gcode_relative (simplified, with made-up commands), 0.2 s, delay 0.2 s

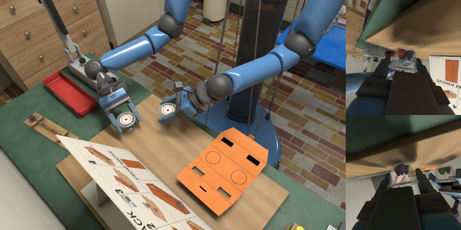R 549 -309 869, 42 71 -57, -86 51 0, 66. L 469 -208 887, 27 -77 -57, 94 33 0, 66. Camera 955 87 1573, -55 -30 -78, -40 92 -7

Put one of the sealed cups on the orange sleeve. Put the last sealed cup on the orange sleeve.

T1 G91 G1 X0.6 Y45.6 Z2.1 A0.0 B0.0 C0.0 S64.1
T2 G91 G1 X17.4 Y40.3 Z0.0 A0.0 B0.0 C0.0 S64.2
